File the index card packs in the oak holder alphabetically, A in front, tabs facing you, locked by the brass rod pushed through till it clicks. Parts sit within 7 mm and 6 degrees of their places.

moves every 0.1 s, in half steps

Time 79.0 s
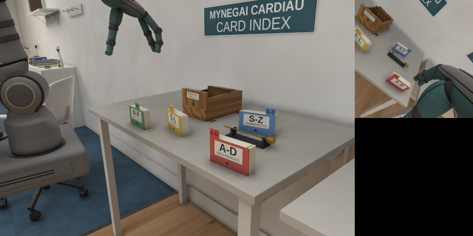C517 R476506390500600500587500549081t513490603i518589604m503590605e390467417

R502500501
B503497502
B510489505
B520478511
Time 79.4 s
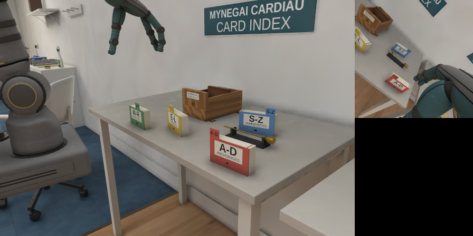C517 R479506390500600500587500549081t513490603i518589604m503590605e392467416

B529468516
B537460520
B542455522
B544453523
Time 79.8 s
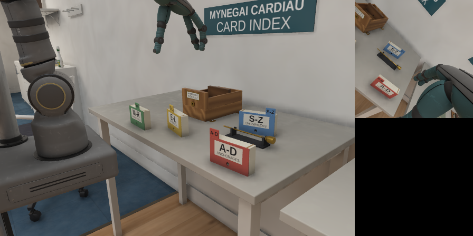C517 R499506388500600500584500554081t513490603i518589604m503590605e412467410

B543455523
B540458522
B533464518
B525473514
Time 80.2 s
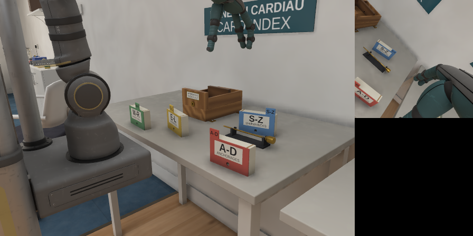C517 R526506388499600500581501559081t513490603i518589604m503590605e435467405

B515484508
hold
hold
hold
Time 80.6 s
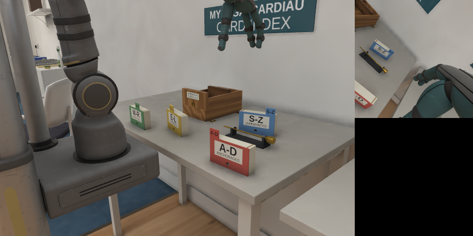C517 R529506389500600500580500560081t513490603i518589604m503590605e440467404

hold
hold
R503512506t500504501i500496501m500496500
R504526516500498500500t500510501i500490501m500490500
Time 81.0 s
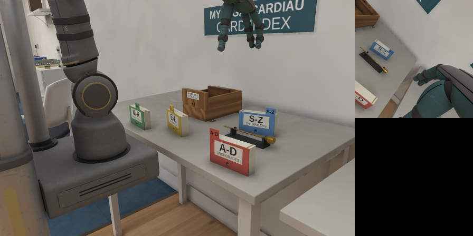C517 R529507389500600500580500560081t513492604i518586605m503588605e440467404

R506550529t500511501i500488501m500488500
R508570542500496500500t500513500i500488500m500488500
R510590554500494500500t500511500i500489500m500488500
R510602562500494500500i500495500m500492500
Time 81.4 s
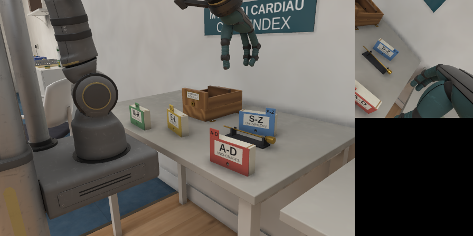C517 R530516394500600500579500561056t513505605i518573606m503574605e438467403

R510610566500494500500t501515499i500491499m500494499
R511614564500494500500t500502500i500499500m500498500
R510618559500494500500t500506500i500496500m500497500
R509620552500494500500t501524494i500483497m500489498
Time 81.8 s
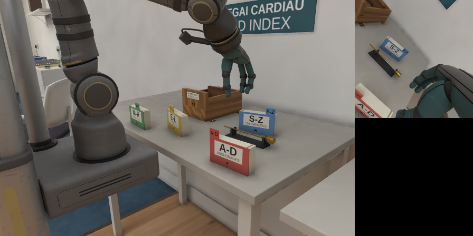C517 R532535405500600500577500564041t513514604i518567605m503568605e440467404

R507616539t500499500i500499500m500498500
R506606526
R503586515
R500564507
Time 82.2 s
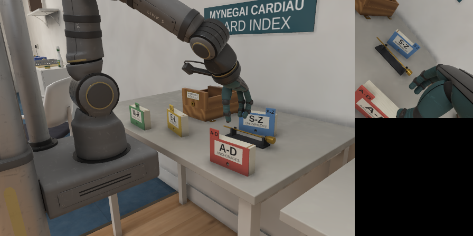C517 R533552409500600500576500565040t513514604i518566605m503566605e448467407

R501538503
R502518501
hold
hold
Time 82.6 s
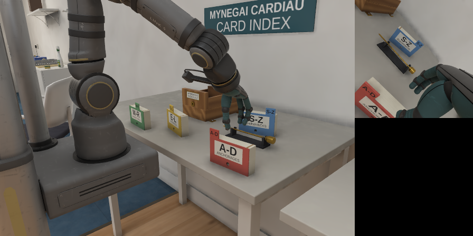C517 R533555409500600500576500565042t513512604i518567605m503566605e451467409

hold
R496512500500498500500
R492526502
R492546502
R495558501
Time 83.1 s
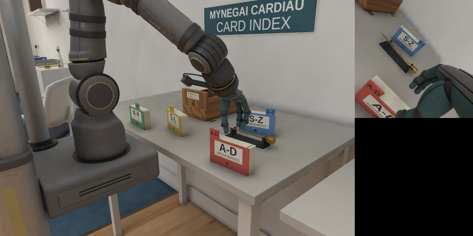C517 R532557410500600500575500566042t513512604i518567605m503566605e453467410

R497560501
R498552499
R500534500
hold
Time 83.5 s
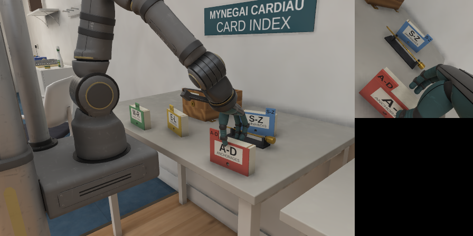C517 R531566410500600500575500566042t513512604i518567605m503566605e460468414

hold
Rt500504500i500497500m500498500
Rt500506500i500495500m500495500
Ri500495500
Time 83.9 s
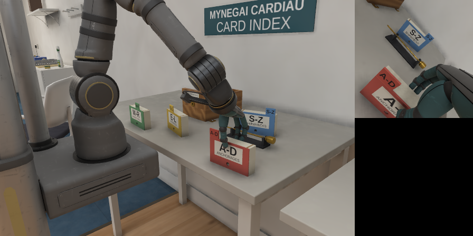C517 R531567410500600500575500566039t513514604i518565605m503566605e461468414

Rt500505500i500495500m500495500
Rt500504500i500495500m500495500
Rt500504500i500495500m500495500
Rt500501500i500499500m500498500
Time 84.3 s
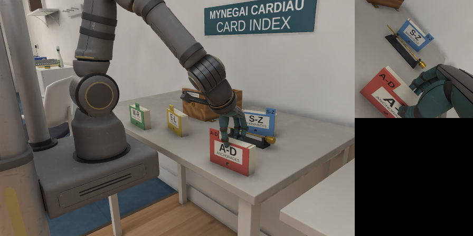C517 R531567410500600500575500566028t513519605i518559606m503559605e461468414

Rt500505499i500497499
Rt500510497i500494498m500498499
Rt501514497i500491498m500497499
Rt501513497
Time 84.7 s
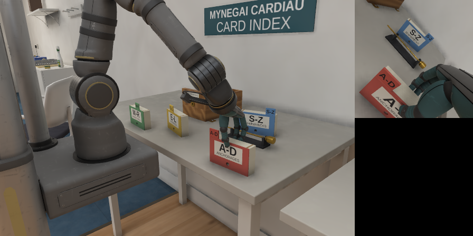C517 R531567410500600500575500566025t513521604i518558605m503559605e461468414

Rt501513497i499491498m500495499
hold
hold
R500482500
R500462500
